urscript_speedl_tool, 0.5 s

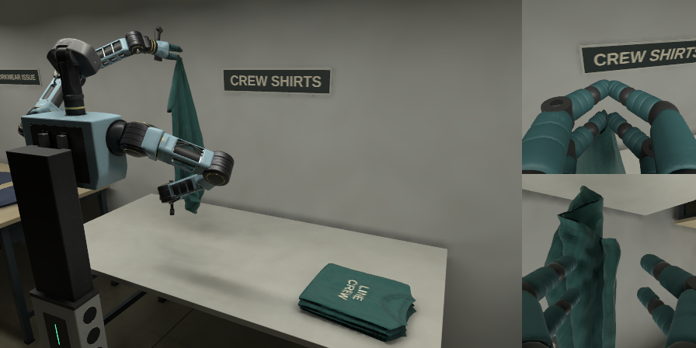R -392 575 1574, -11 35 93, -99 0 -11, 58, tips 19 -37 131, 19 37 131, -19 37 131, -19 -37 131. L -367 -16 1760, 61 21 76, 78 0 -62, 0, tips 19 4 131, 19 -4 133, -19 -7 133, -19 5 132. Base. Camera 865, 0 30 95, 100 2 0

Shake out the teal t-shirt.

speedl(in_tool([0.000, 0.000, 0.000, 0.00, 0.00, 0.00]), a=5) # right
rq_move(122) # right
set_thumb([0.000, 0.000, 0.000]) # right
set_index([0.000, 0.000, 0.000]) # right
set_middle([0.000, 0.000, 0.000]) # right
set_ring([0.000, 0.000, 0.000]) # right
speedl(in_tool([0.000, 0.000, 0.000, 0.00, 0.00, 0.00]), a=5) # left
rq_move(255) # left
set_thumb([0.000, 0.000, 0.000]) # left
set_index([0.000, 0.000, 0.000]) # left
set_middle([0.000, 0.000, 0.000]) # left
set_ring([0.000, 0.000, 0.000]) # left
set_base([0.000, 0.000, 0.000])
